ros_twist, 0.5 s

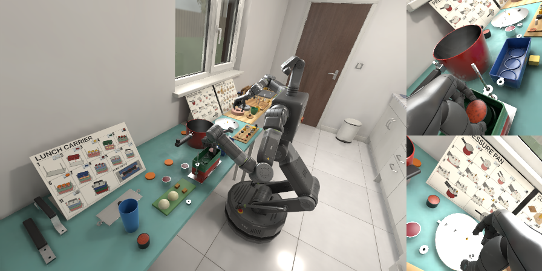R 379 -116 193, 1 1 -100, 100 0 1, 32, tips 15 14 125, 15 79 125, 6 44 74, -10 40 66, -21 40 59. L 297 414 113, -12 -17 -98, -81 58 0, 25, tips 14 -19 124, 15 -73 125, 6 -45 63, -10 -43 56, -22 -42 51. Base. Camera -122 1246 764, 44 -74 -51, -83 -55 9

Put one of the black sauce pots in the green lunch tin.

right_twist: {linear: {x: 0.000, y: 0.000, z: 0.000}, angular: {x: 0.00, y: 0.00, z: 0.00}}
right_gripper: {position: 0.032}
right_thumb: {thumb_x: 0.000, thumb_y: 0.000, thumb_z: 0.000}
right_index: {index_x: 0.000, index_y: 0.000, index_z: 0.000}
right_middle: {middle_x: 0.000, middle_y: 0.000, middle_z: 0.000}
right_ring: {ring_x: 0.000, ring_y: 0.000, ring_z: 0.000}
right_little: {little_x: 0.000, little_y: 0.000, little_z: 0.000}
left_twist: {linear: {x: 0.001, y: 0.000, z: -0.028}, angular: {x: 0.00, y: 0.00, z: 0.00}}
left_gripper: {position: 0.010}
left_thumb: {thumb_x: 0.000, thumb_y: 0.000, thumb_z: 0.000}
left_index: {index_x: 0.000, index_y: 0.000, index_z: 0.000}
left_middle: {middle_x: 0.000, middle_y: 0.000, middle_z: 0.000}
left_ring: {ring_x: 0.000, ring_y: 0.000, ring_z: 0.000}
left_little: {little_x: 0.000, little_y: 0.000, little_z: 0.000}
cmd_vel: {linear: {x: 0.000, y: 0.000}, angular: {z: 0.000}}
